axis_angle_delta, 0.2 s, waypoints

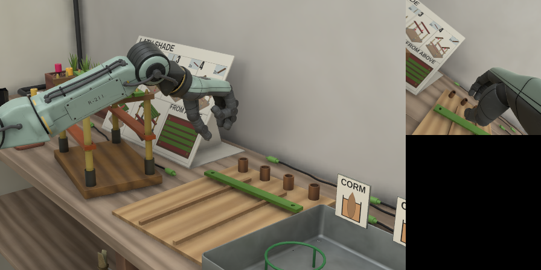R 758 -104 167, 32 2 -95, 95 5 32, 32, tips 19 30 149, 31 82 150, 8 82 150, -13 48 80. Base. Camera -10 -1100 585, 56 76 -33, 80 -60 -1

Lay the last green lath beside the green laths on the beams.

position: 1.8 -2.3 -3.7; rotation: -0.13 0.96 0.23 5.7; gripper: 3.3; thumb: 0.0 0.0 0.0; index: 0.0 -0.1 0.0; middle: 0.0 -0.1 0.0; ring: 0.0 0.0 0.0
base: 0.0 0.0 0.0
